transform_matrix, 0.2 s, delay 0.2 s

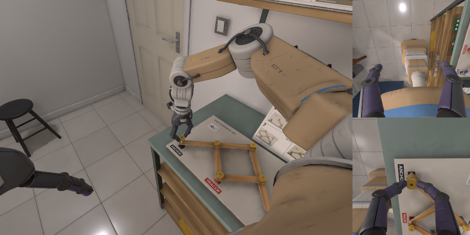R 439 -388 83, -1 0 -100, -5 -100 0, 19, tips 0 -17 146, 0 18 146. L 284 48 350, -1 0 -100, 0 -100 0, 126, tips 0 75 146, 0 -74 147. Base. Head -40 42. Camera 81 -56 638, 57 -48 -67, -64 -77 0
right matrix: 0.999 -0.048 -0.008 0.439 -0.048 -0.999 0.000 -0.388 -0.008 0.000 -1.000 0.083; gripper: 0.019; thumb: 0.000 -0.017 0.146; index: 0.000 0.018 0.146
left matrix: 1.000 0.002 -0.008 0.284 0.002 -1.000 0.003 0.048 -0.008 -0.003 -1.000 0.350; gripper: 0.126; thumb: 0.000 0.075 0.146; index: 0.000 -0.074 0.147
base: 0.000 0.000 0.000
head: -0.700 0.735

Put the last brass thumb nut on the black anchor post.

right matrix: 0.999 -0.047 -0.006 0.440 -0.047 -0.999 0.000 -0.387 -0.006 0.000 -1.000 0.069; gripper: 0.004; thumb: 0.000 -0.007 0.142; index: 0.000 0.002 0.139
left matrix: 1.000 0.002 -0.009 0.284 0.002 -1.000 0.004 0.048 -0.009 -0.004 -1.000 0.350
head: -0.698 0.735
